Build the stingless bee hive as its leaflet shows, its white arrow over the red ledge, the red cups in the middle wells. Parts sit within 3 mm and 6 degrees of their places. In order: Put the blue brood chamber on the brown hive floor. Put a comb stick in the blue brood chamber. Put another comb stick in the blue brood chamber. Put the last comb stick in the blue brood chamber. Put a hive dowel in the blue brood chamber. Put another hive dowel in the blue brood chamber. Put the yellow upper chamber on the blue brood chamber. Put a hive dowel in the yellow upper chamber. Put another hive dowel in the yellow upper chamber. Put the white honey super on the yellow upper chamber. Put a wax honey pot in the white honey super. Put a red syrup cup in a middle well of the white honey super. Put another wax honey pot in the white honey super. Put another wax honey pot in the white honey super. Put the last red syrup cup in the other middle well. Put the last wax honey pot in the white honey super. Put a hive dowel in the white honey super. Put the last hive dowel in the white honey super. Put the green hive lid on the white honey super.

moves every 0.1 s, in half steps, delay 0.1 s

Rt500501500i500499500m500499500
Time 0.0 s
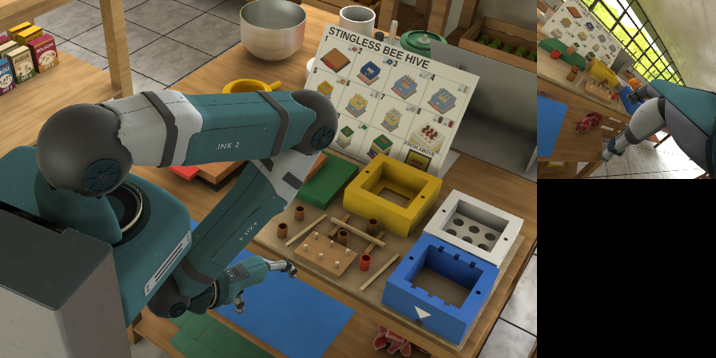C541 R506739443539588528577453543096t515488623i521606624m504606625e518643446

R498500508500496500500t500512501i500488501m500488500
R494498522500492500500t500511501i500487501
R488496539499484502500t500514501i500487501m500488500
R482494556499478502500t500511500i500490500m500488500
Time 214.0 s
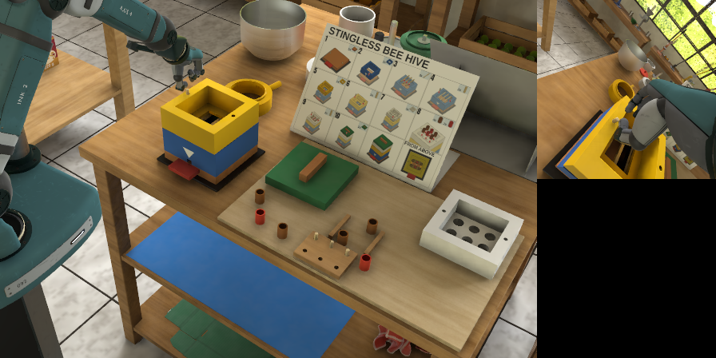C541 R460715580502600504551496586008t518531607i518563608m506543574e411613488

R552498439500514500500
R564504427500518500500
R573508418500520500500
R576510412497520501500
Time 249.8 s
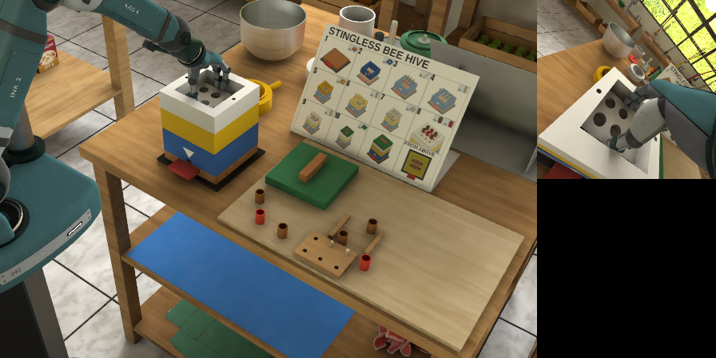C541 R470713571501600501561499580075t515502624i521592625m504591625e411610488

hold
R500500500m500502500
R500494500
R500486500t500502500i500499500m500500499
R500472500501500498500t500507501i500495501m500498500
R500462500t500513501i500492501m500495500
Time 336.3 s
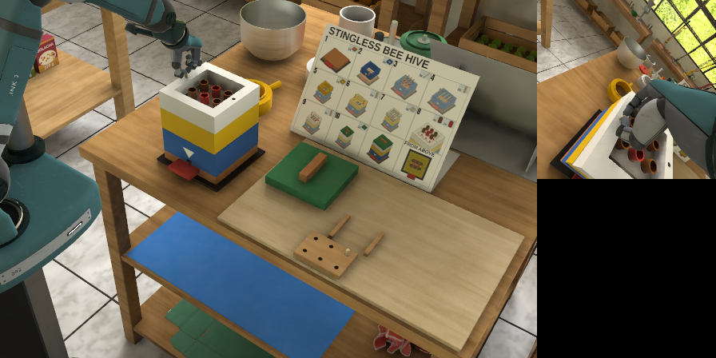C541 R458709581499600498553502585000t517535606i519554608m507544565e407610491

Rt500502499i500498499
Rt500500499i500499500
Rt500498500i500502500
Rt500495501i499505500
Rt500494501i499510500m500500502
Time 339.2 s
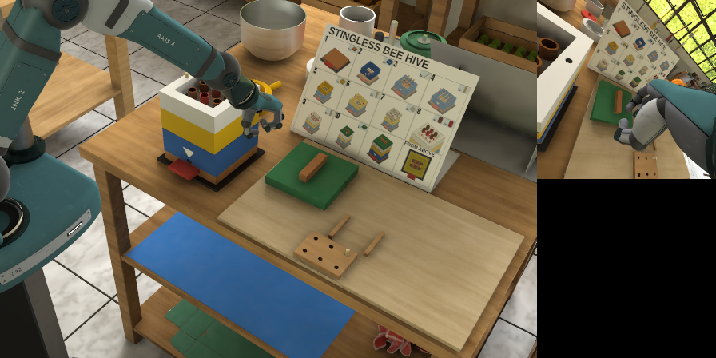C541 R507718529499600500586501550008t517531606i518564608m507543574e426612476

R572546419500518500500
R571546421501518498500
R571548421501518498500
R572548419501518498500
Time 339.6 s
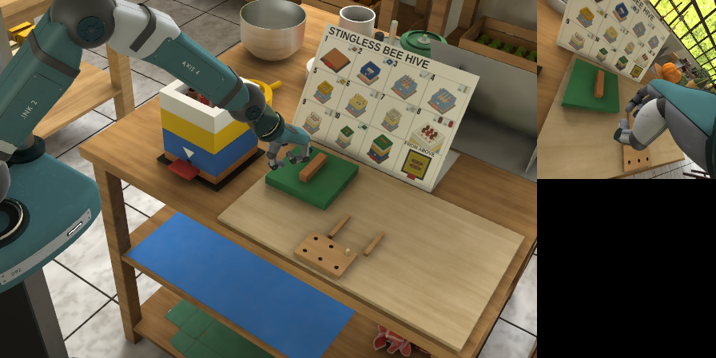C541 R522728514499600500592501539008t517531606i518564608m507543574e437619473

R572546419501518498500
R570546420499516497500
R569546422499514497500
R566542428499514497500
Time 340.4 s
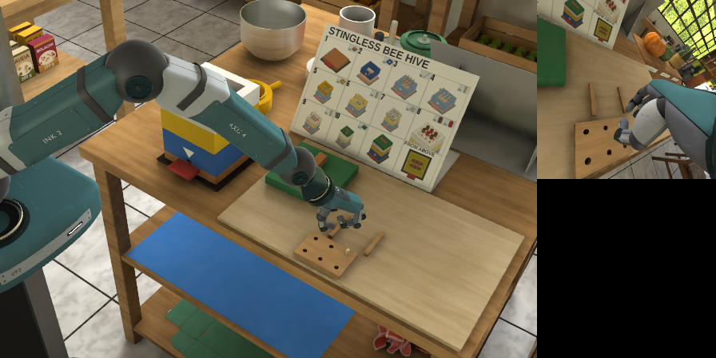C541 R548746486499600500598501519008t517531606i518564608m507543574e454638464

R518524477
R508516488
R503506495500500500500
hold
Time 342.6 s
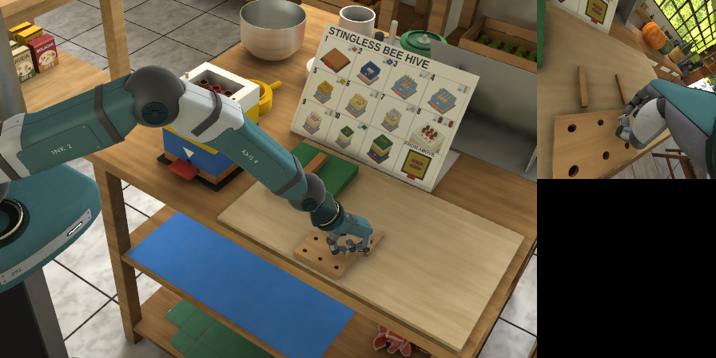C541 R552756483500600500599500516000t517534607i519555608m507543574e458645463

Rt500505498i500497498m500500497
hold
Rt501504499m500500497
Rm500500497
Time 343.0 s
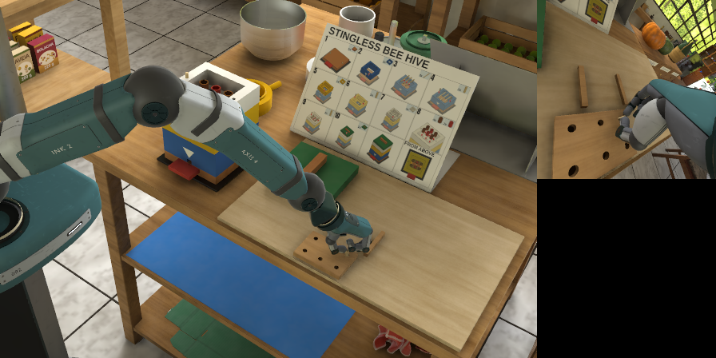C541 R552756483500600500599500516000t517535606i519554608m507543572e458645463

Rm500500497
Rm500500497
hold
R500498500t500503499m500500497
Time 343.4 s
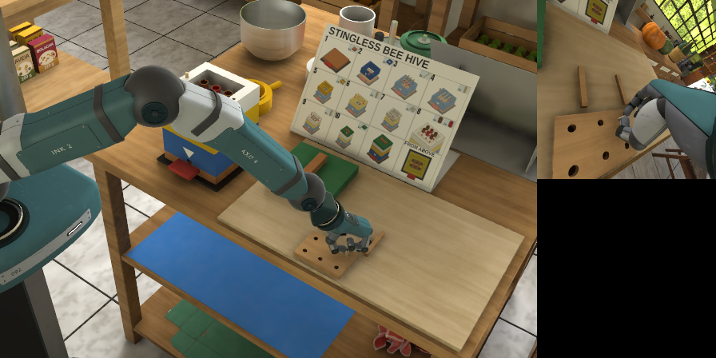C541 R552756483500600500599500516000t518535606i519554608m507544568e458645463

R500494500
R500486500i501496498m500500497
R500480500
R498474504
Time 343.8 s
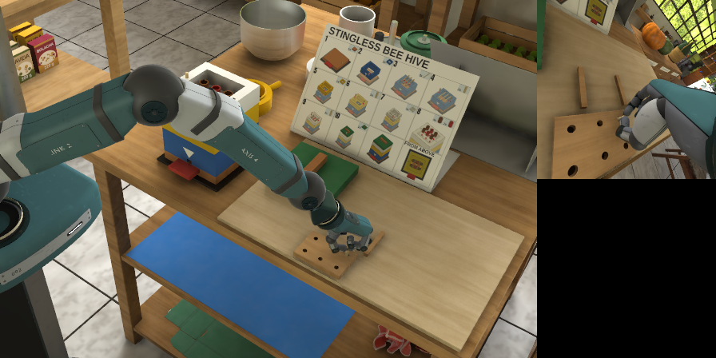C541 R552754483500600500599500516000t518535606i519553608m507544565e458643463

R494468508500498500500
R481460520500496500500
R467458535500492500500
R456454554500490500500
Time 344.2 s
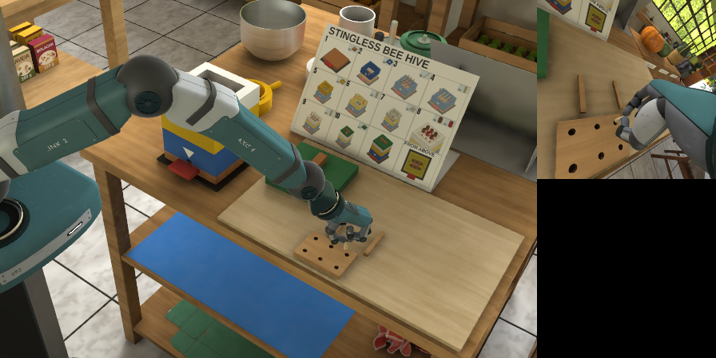C541 R549747486500600500598500518000t518535606i519553608m507544565e454637465

R446454565500486500500
R440452573499484502500
R437450576499484502500
R438450577500484500500
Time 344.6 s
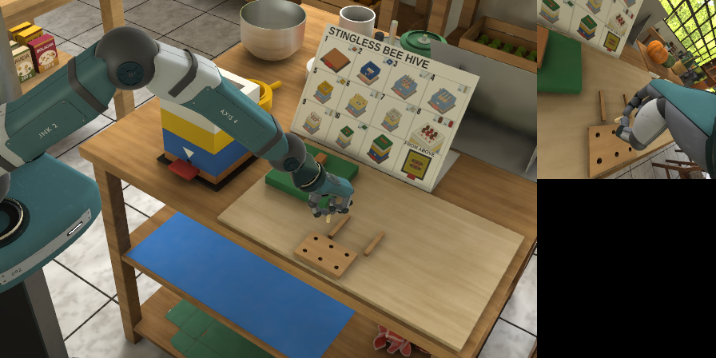C541 R538737499500600499596500528000t518535606i519553608m507544565e445627470

R438452577500484500500
R438452577501484503500
R436450578501484503500
R436450578500484500500
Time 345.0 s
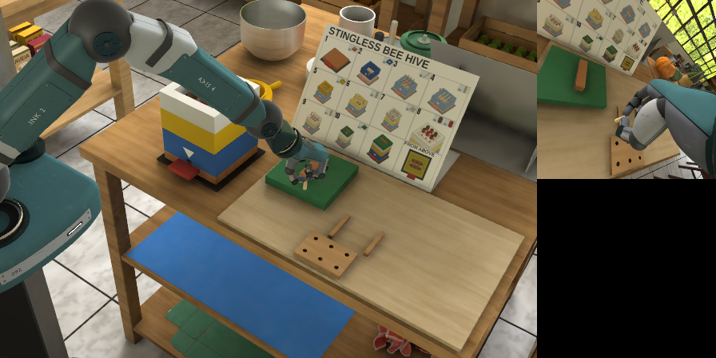C541 R525727514500600500592500539000t518535606i519553608m507544565e435618474

R436450578500482500500
R437452579499482502500
R437452579499482502500
R436450578500482500500
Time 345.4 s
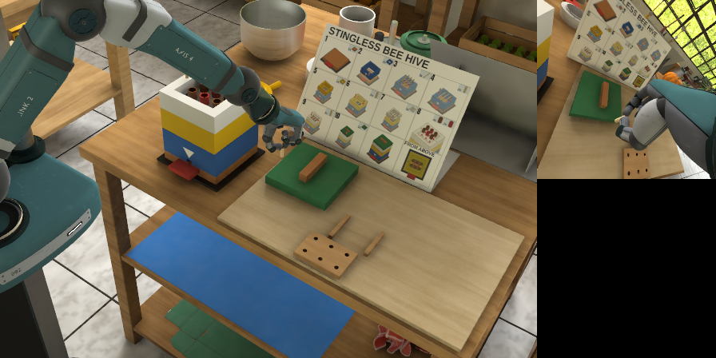C541 R513717529501600499586500550000t518535606i519553608m507544565e426612477

R436450578500482500500
R437452576499482502500
R439454575499482502500
R442460570502484501500
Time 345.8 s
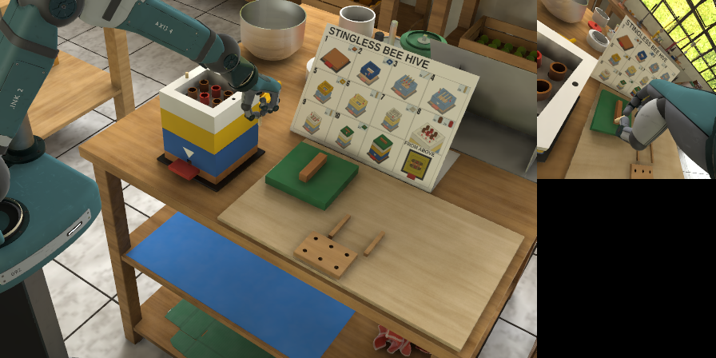C541 R500707544500600499579500561000t518535606i519553608m507544565e418609479

R447466563502486501500
R456478554502488501500
R463494544500490500500
R474508532500492500500
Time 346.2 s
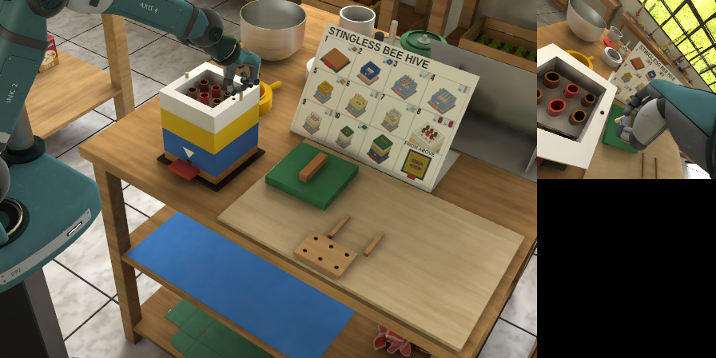C541 R490701556501600500573500568000t518535606i519553608m507544565e414608481

R481516520
R490514511
hold
R497502501500500500500
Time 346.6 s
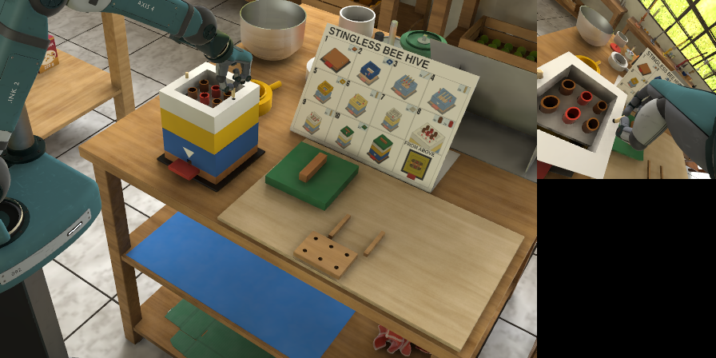C541 R487704559500600500571500571000t518535606i519553608m507544565e414608482

hold
hold
R500500500501498498500
R502502501503496493500
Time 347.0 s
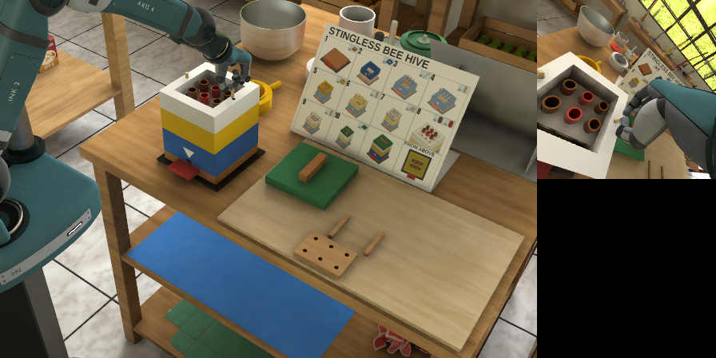C541 R487704560501600500571500571000t518535606i519553608m507544565e414608482

R502504501504496491500
R500506500
R498508499
R500510500
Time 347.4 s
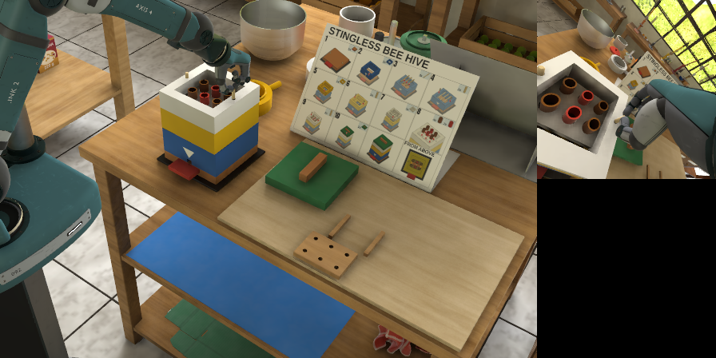C541 R487705560505600502569496572000t518535606i519553608m507544565e414608482

R500510500
R500510500
R500510500
R501510498
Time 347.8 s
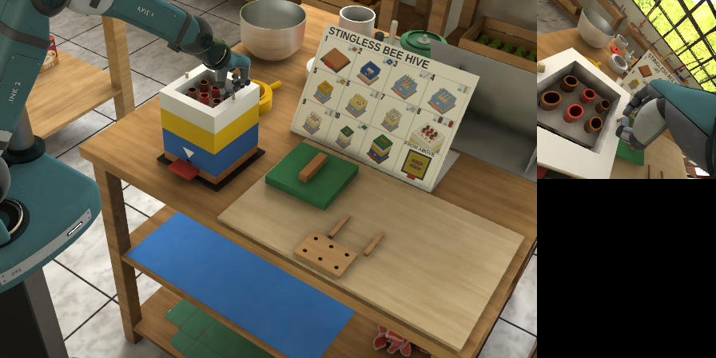C541 R487707560505600502569496572000t518535606i519553608m507544565e415609483

R501508498
hold
hold
hold
Rt500502499i500498499
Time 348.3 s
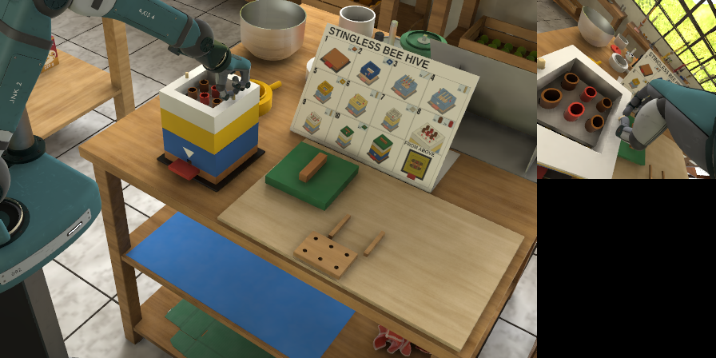C541 R488708560505600502569496572000t518535606i519553608m507544565e415609483

Rt499500500i500499500
Rt500498500i500502500
Rt500495501i500505500
Rt500494502i499509500m500500502
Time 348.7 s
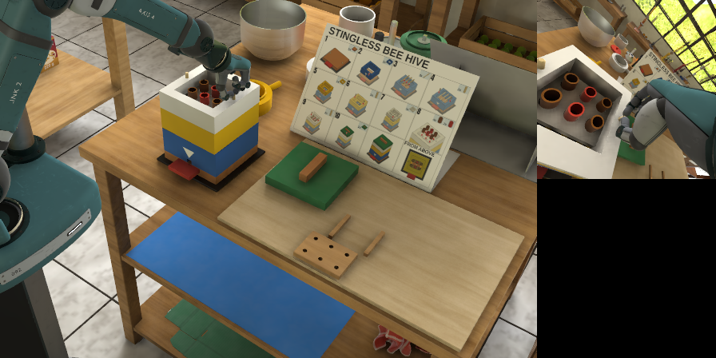C541 R488708560505600502569496572001t517533606i519555608m507544565e415609483

Rt500498500m500500506
hold
Rm499500506
R498498499m499500504
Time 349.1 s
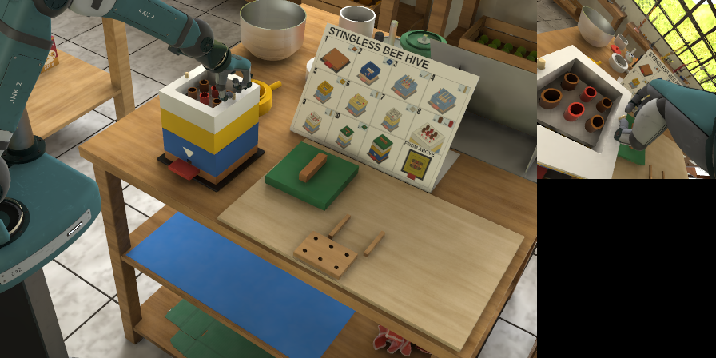C541 R488708560505600502569496572007t517531607i518562608m507543571e415609483

R498492499m500500503
R500482500m500500502
R500474500
R500470500
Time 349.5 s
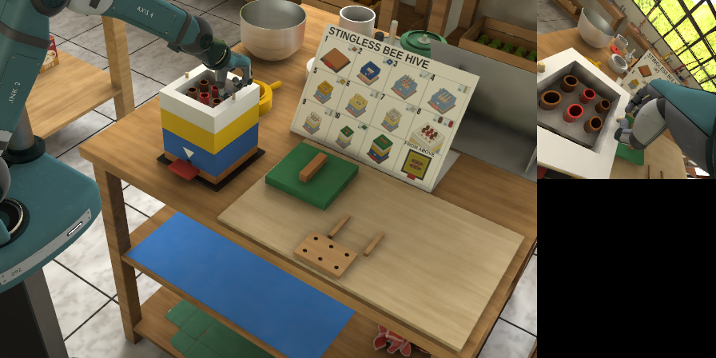C541 R487705560505600502569495572007t517531606i518562608m506543574e414608482

R500466500
R500468500
R498474499
R498484499
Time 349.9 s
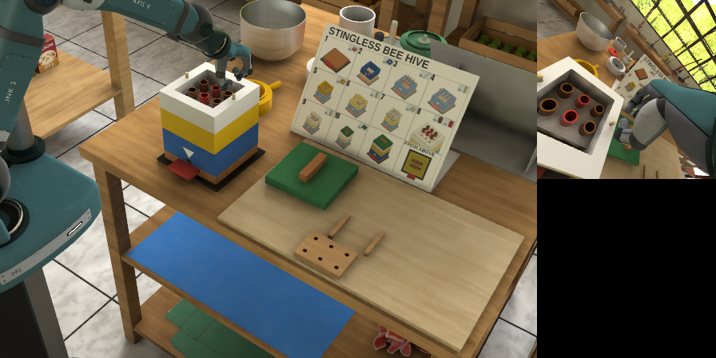C541 R487699560505600502569495572007t517531606i518562608m506543574e412607481

R500492500
hold
hold
hold
Rt500499501i499503501m500501501
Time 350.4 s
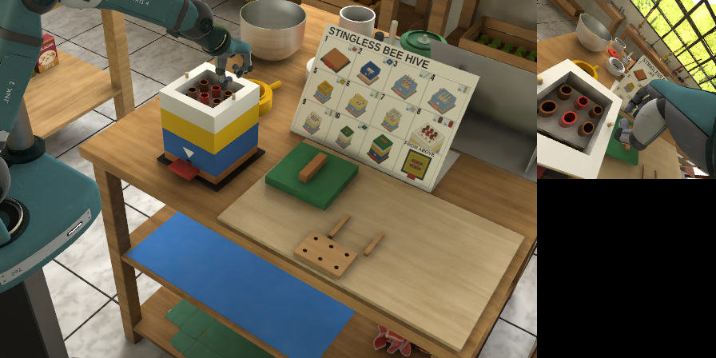C541 R487698560505600502569496572007t517531606i518562608m506543574e412606480

Rt500487511i499515505m499503510
Rt500462516i498537510m498527535
Rt498444505i501555501m498565538
Rt496448491i504549493m499579522
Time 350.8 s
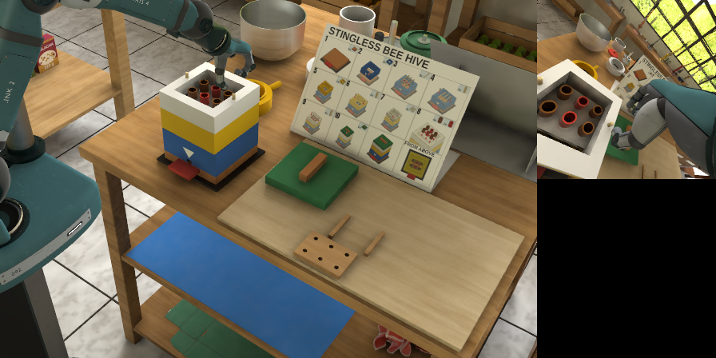C541 R487698560505600502569496572070t517498622i516598618m504567609e412606480

Rt496469487m500559502
Rt500485489i503513493
Rm500511495
Rt502497496m500506497
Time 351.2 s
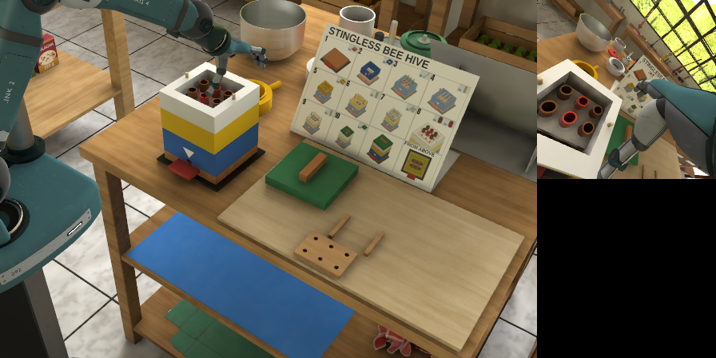C541 R487698560505600502569496572096t515465608i521629607m504626610e412606480

R505502498t500507507i500489510m500490509
R518506495499502497500t500512510m500489510
R535514492i500488509m500488509
R552524490497500496500t500509505i500493505m500494504
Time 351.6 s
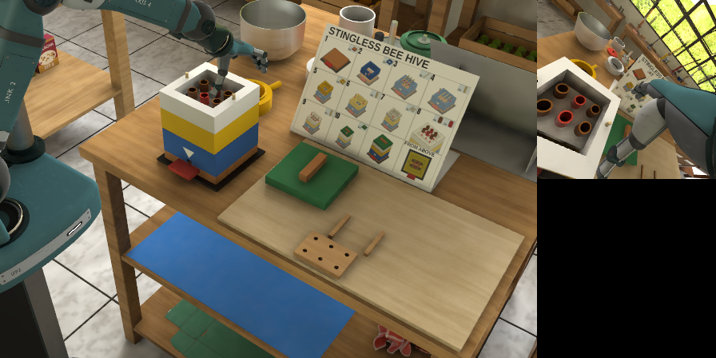C541 R491699559506600501570495572096t515473615i521618617m504618619e414608481

R563538488495498493500t500506503i501494504m500495503
R571550486492494489500
R574562485489490486500t500503502i500498501m500499500
R575566483487486485500t500497498i500496501m500497501
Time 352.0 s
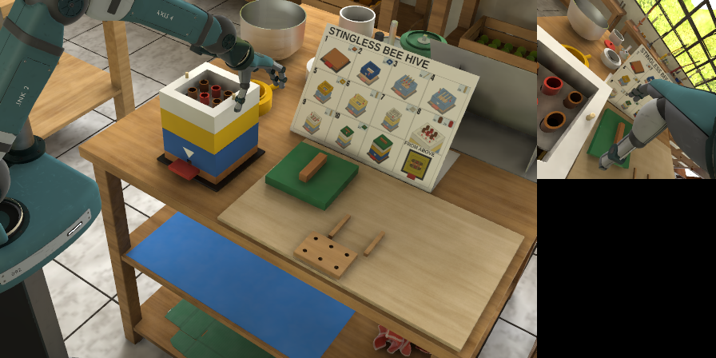C541 R505709557512599496567495574096t515480619i521613620m504614621e423615485

R575568483485484484500t500495497i500499500m500499500
R575570483485486484500t500500499m500501500
R572570484487488485500t500504502i500499501m500501500
R570568485488490488500t500506502i500497501m500499500
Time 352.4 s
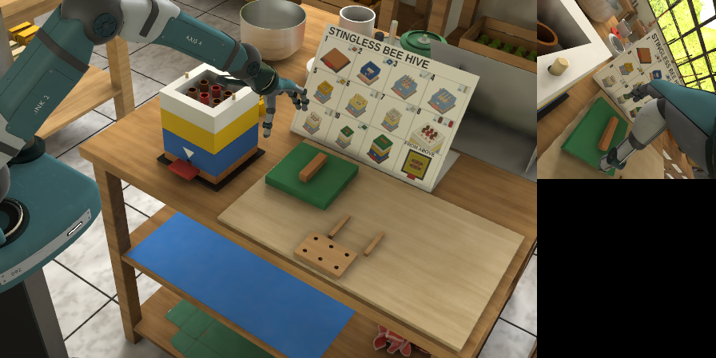C541 R521724553523597488558496581096t515479618i521611621m504614621e435626490

R562566488491492491500
R553562488495496493500t500498499i500501499m499500500
R540554491t500500501i500501500m500499500
R530546492499500497500t500502501i500499501m500499501
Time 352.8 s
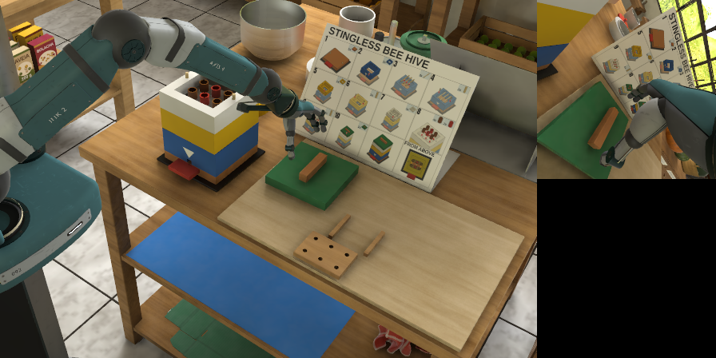C541 R532736551528595484555498583096t515481619i521610621m504612621e443638492

R521538494499500497500t500500501i500502499m500501500
R515528496t500499500m500501500
R507516499i500503499
R503506499
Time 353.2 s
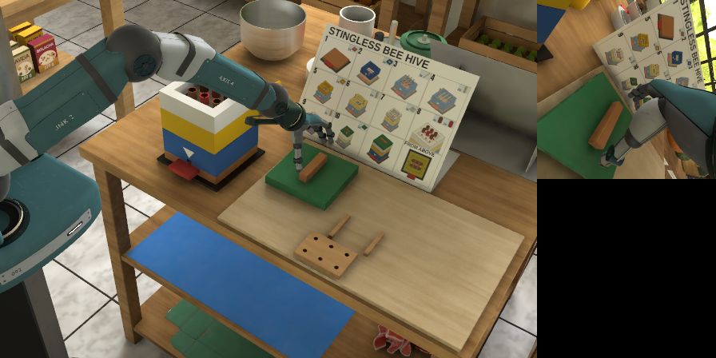C541 R536743550529594483555498583096t515481620i521612620m504613622e446643493

hold
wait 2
R498510499
R497520501501502503500
R497526501
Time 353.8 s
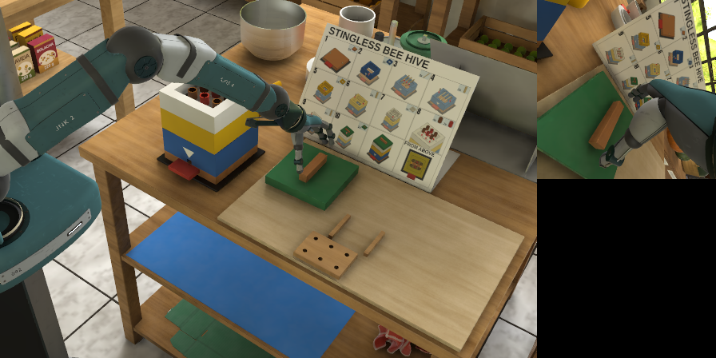C541 R536744550529594483555498583096t515481620i521612621m504613622e447645493

R498526499
R498522499
R498518499
R500512500
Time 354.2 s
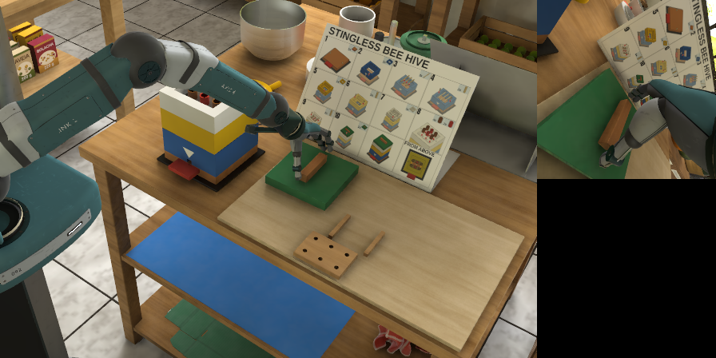C541 R535749550528595483556498583096t515481620i521612621m504613622e448647494

hold
hold
Rt500504502i500495503m500496503
Rt500506503
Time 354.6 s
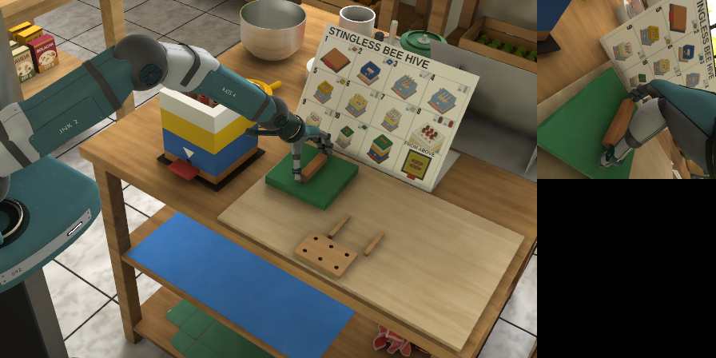C541 R535750550528595483556498583096t515482620i521612621m504612622e448648494

Rt500506503i500494503m500495503
Rt500505502i500494502m500494501
Rt500505502i500495502m500494501
Rt500501500i500501500
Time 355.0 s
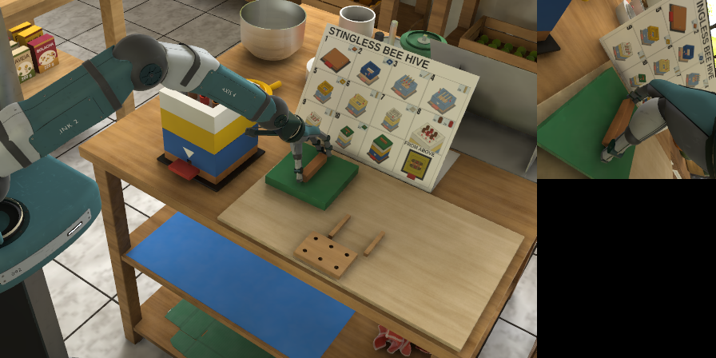C541 R535750550528595483556498583096t515487623i521605624m504605625e448648494

Rm500494501
Rm500495500
Rt500508503i500496502m500499500
Rt501520505i499489503m500496500
Rt501531506i499482505m500492501
